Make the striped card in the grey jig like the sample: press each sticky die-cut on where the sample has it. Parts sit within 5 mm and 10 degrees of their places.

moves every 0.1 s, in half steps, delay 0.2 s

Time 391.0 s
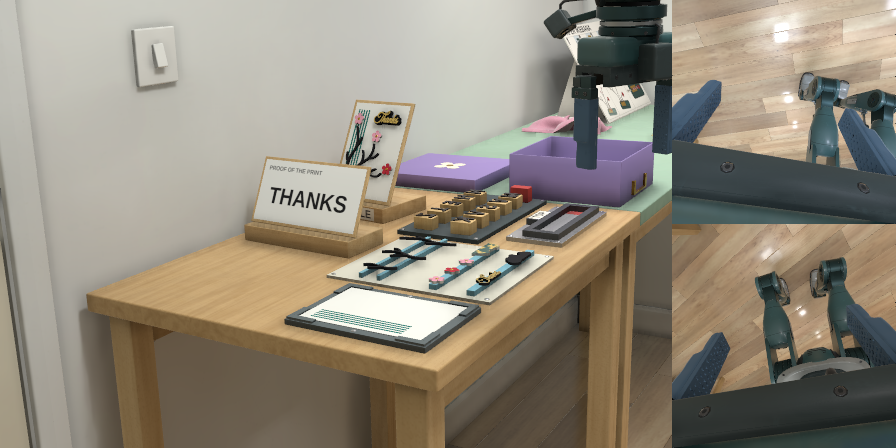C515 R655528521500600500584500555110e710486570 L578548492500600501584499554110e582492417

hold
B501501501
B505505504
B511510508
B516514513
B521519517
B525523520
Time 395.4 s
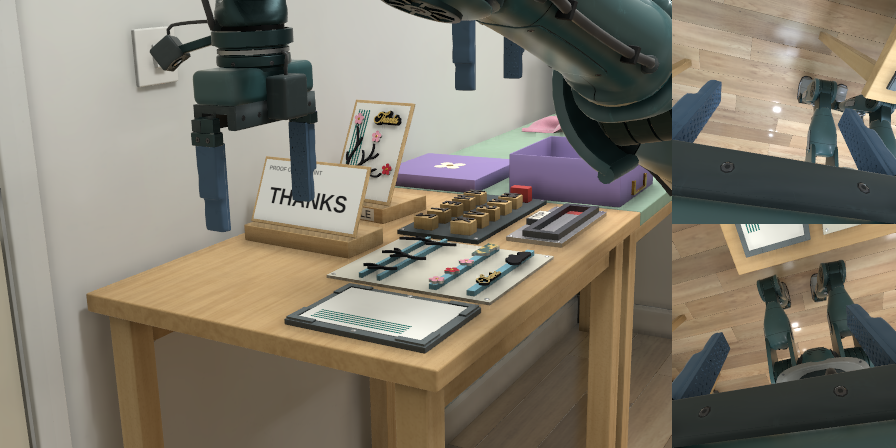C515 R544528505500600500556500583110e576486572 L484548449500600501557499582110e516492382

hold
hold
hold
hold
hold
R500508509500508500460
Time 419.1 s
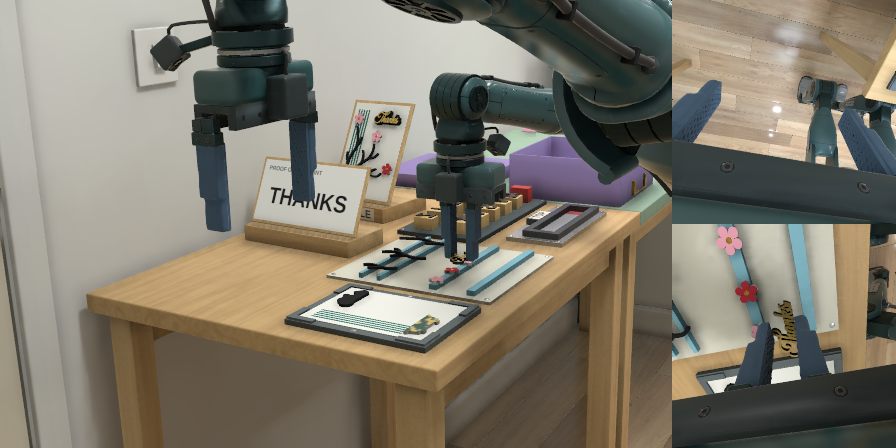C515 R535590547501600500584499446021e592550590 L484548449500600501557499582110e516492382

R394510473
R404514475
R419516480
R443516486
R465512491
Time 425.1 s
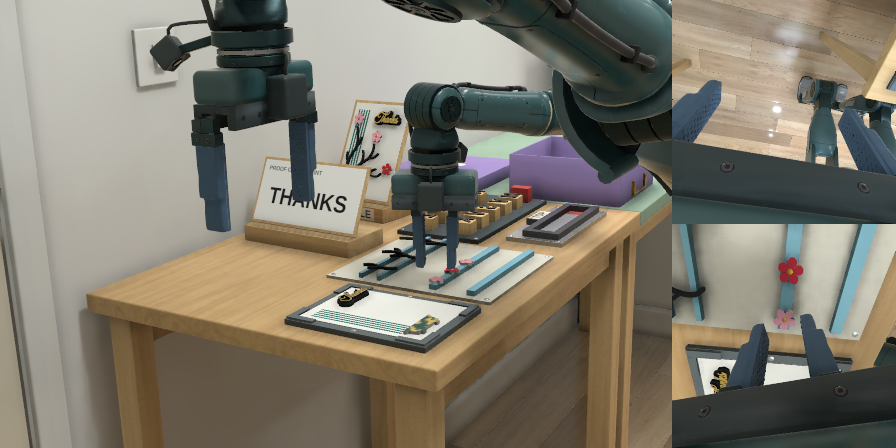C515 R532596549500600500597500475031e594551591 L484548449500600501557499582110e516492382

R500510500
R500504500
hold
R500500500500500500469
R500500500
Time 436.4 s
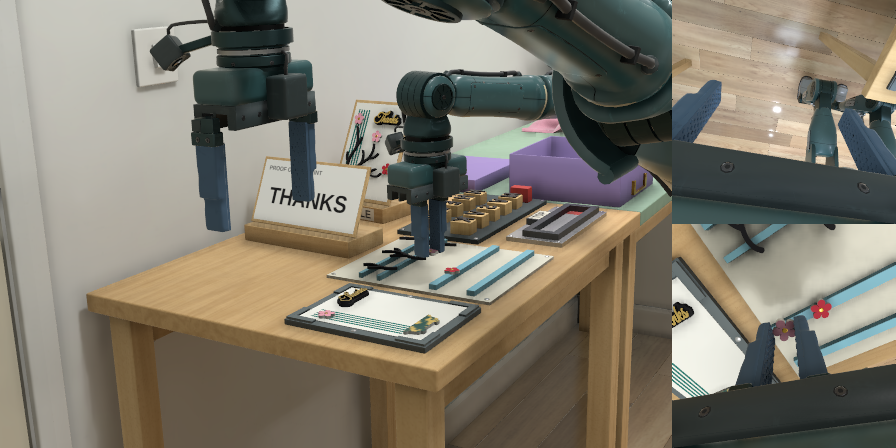C515 R527590549501600500576499565020e587544589 L484548449500600501557499582110e516492382

R437514435e439500440
R445514441501504503500
R457512455
R472512470500502500500
R485508485
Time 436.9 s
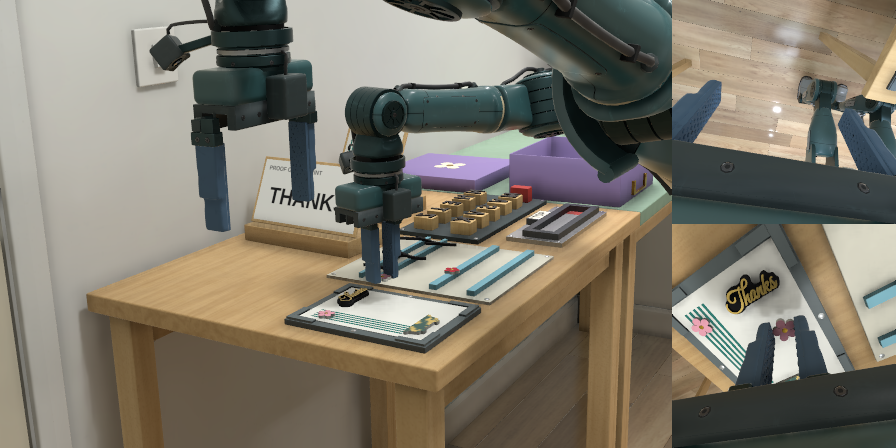C515 R510593532500600500579500562020e571544573 L484548449500600501557499582110e516492382

R493504495
hold
hold
R502512501
R502524501
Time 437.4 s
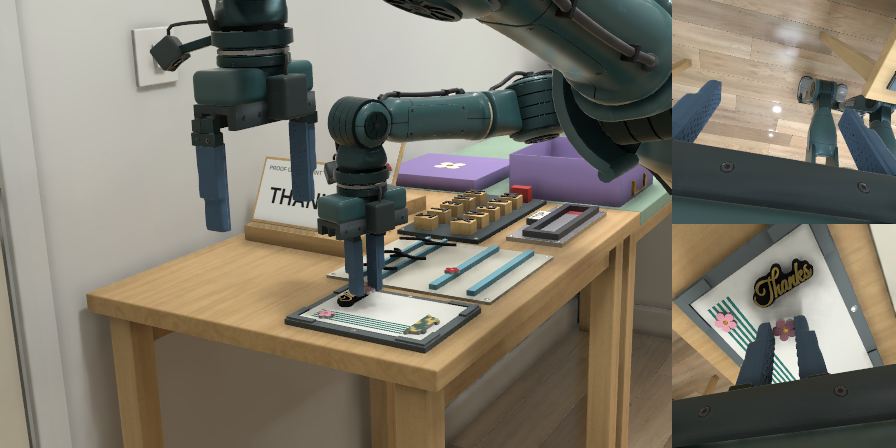C515 R507595529500600500579500561020e570544571 L484548449500600501557499582110e516492382

R500526500
R501520498
R501512498
R500504500500500500510
R499500502500500500506
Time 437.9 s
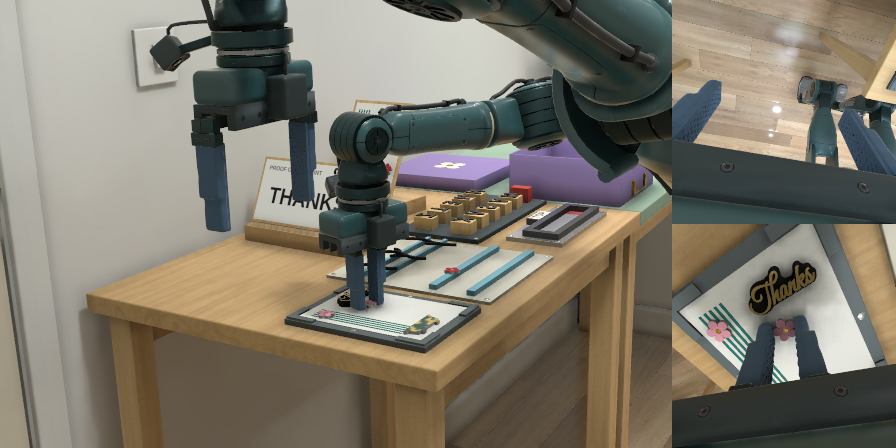C515 R507600529500600500579500561020e570547570 L484548449500600501557499582110e516492382

hold
hold
hold
R500494500
R500488500
R500488500
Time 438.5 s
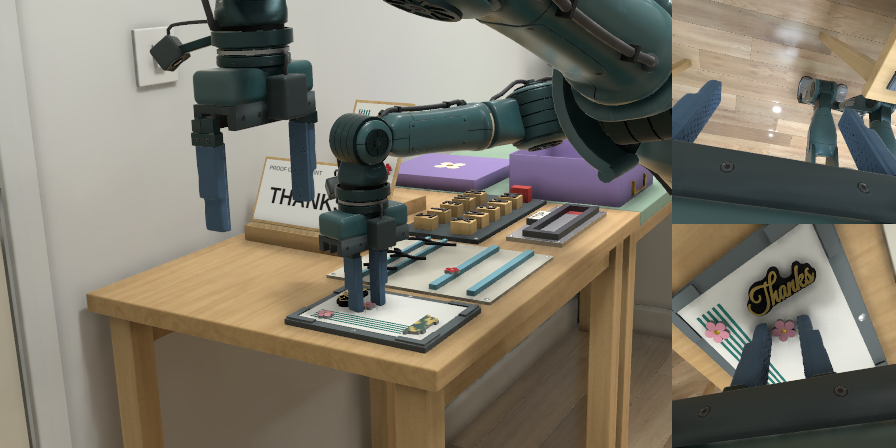C515 R507600529500600500579500561026e570547570 L484548449500600501557499582110e516492382

R500494500
hold
R500500500500500500474
hold
hold
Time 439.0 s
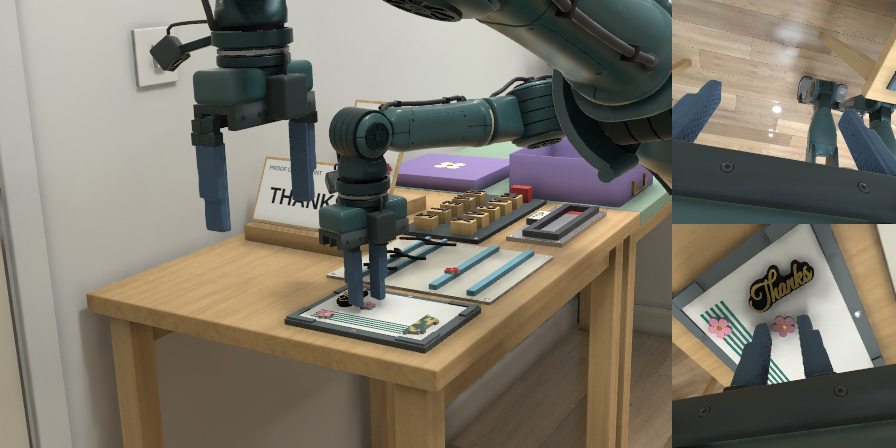C515 R507598529500600500579500561023e570546570 L484548449500600501557499582110e516492382

hold
hold
hold
hold
R500504500
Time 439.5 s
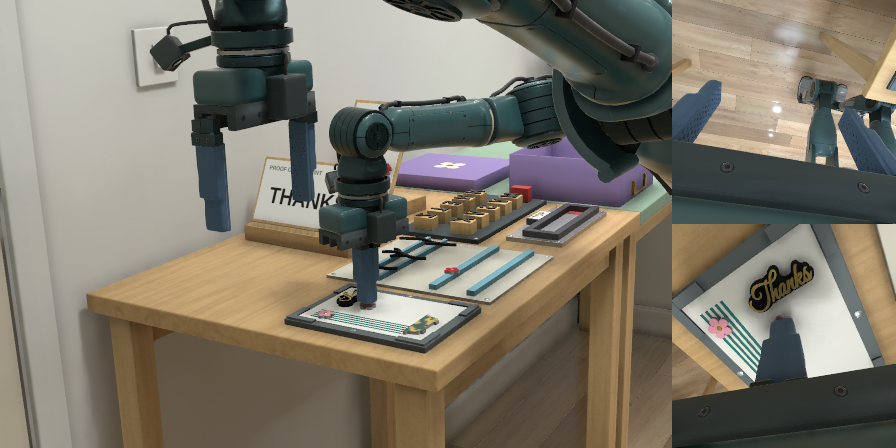C515 R507598529500600500579500561000e570546570 L484548449500600501557499582110e516492382

R500508500
R500510500
R500508500
R500508500
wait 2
R500496500
R502482501
R508464508500498500500
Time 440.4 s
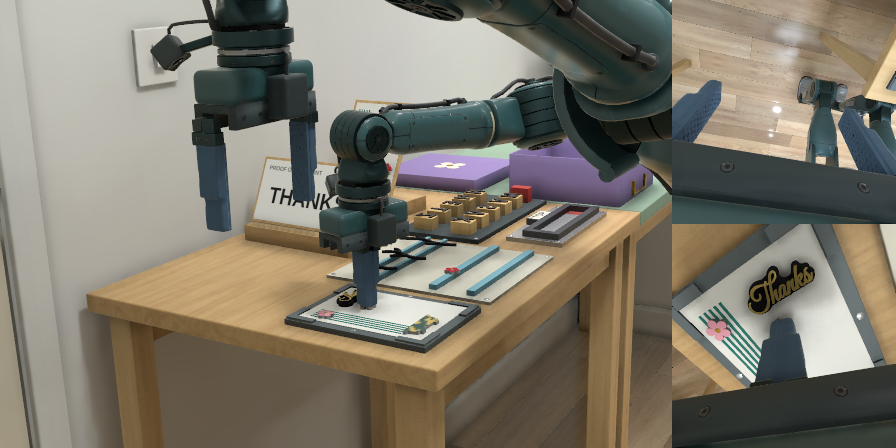C515 R507599529500600500579500561000e570547570 L484548449500600501557499582110e516492382

R519456517500494500531
R537460536500490500500e527478547
R552468551500488500500
R565478561500486500500
R568486563498486499500
